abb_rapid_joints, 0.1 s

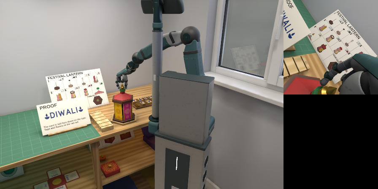R joints -88 2 118 20 0, 65 498 239, 0 4 -100, 4 100 4, 9, tips 0 30 125, 30 64 125, 7 45 69. Torso joints 568. Base. Camera -1044 -347 729, 79 49 -37, 53 -85 -1
MoveAbsJ [-87.6,2.3,118.0,20.3,-0.1], vmax, fine, tool0;
g_MoveTo 9.1;
Set_thumb [0.2,30.1,124.6];
Set_index [29.8,63.7,125.4];
Set_middle [6.6,44.7,69.3];
Set_torso [568.0];
Set_base [0.0,0.0,0.0];

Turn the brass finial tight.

g_MoveTo 0.0;
Set_thumb [5.2,41.1,123.6];
Set_index [26.8,53.7,123.4];
Set_middle [6.6,44.7,68.5];
Set_base [0.2,0.0,0.0];
